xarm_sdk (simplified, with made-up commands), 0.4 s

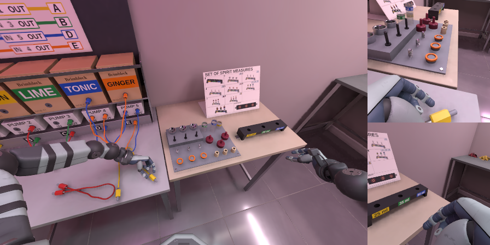R 410 -417 192, 52 37 -77, 57 -82 0, 16, tips 13 19 105, 13 60 105, 6 36 62, -9 34 56. L 408 157 35, -59 -44 -68, -74 63 23, 17, tips 13 -18 104, 13 -60 105, 5 -37 62, -8 -34 55. Base. Head 0 45. Camera 134 -1 646, 71 0 -71, 0 -100 0
right.set_servo_cartesian([410.3, -416.8, 191.6, -180.0, -39.7, 34.9])
right.set_gripper_position(173)
right.move_thumb(12.6, 18.9, 104.5)
right.move_index(12.6, 59.5, 105.4)
right.move_middle(5.6, 36.3, 62.0)
right.move_ring(-8.5, 33.6, 56.0)
left.set_servo_cartesian([408.4, 157.0, 35.3, 160.9, -44.3, -116.5])
left.set_gripper_position(180)
left.move_thumb(12.9, -18.5, 104.4)
left.move_index(13.0, -59.9, 105.4)
left.move_middle(5.4, -36.5, 62.3)
left.move_ring(-8.3, -33.8, 55.5)
base.move(0.0, 0.0, 0.0)
head.move(0.1, 45.0)

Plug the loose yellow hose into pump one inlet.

right.set_servo_cartesian([410.5, -416.2, 191.8, -180.0, -39.7, 35.0])
right.set_gripper_position(177)
right.move_thumb(12.5, 19.0, 104.5)
right.move_index(12.6, 59.8, 105.2)
right.move_middle(5.5, 36.4, 62.1)
right.move_ring(-8.5, 33.5, 56.7)
left.set_servo_cartesian([408.2, 155.5, 13.2, 161.0, -44.3, -116.5])
left.set_gripper_position(178)
left.move_thumb(12.7, -18.6, 104.4)
left.move_index(12.9, -59.5, 105.3)
left.move_middle(5.4, -36.0, 61.8)
left.move_ring(-8.3, -33.8, 55.4)
